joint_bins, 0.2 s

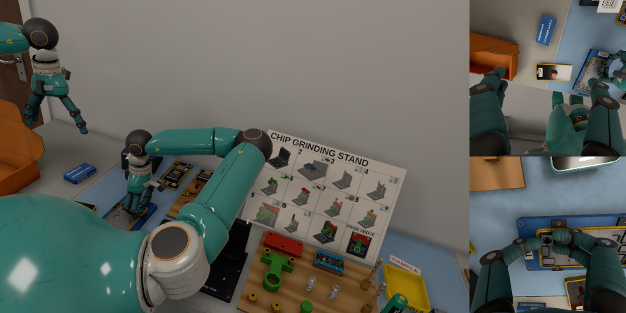R joints 129 51 -89 118 -81 77 103, 408 -35 22, 0 0 -100, -99 16 0, 13, tips 0 -16 130, 12 14 130, -12 14 131. L joints 153 81 -90 108 -57 100 -30, 436 213 242, 0 0 -100, 0 -100 0, 126, tips 0 75 145, 12 -74 147, -12 -74 147. Torso joints 341. Base. Camera -237 -314 687, 84 4 -54, 14 -98 16

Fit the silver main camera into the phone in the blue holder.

128 128 128 128 128 128 128 34 128 128 128 128 128 128 128 128 128 128 128 128 128 128 128 128 255 128 128 128 128 128 128 128 128 128 128 128 128 128
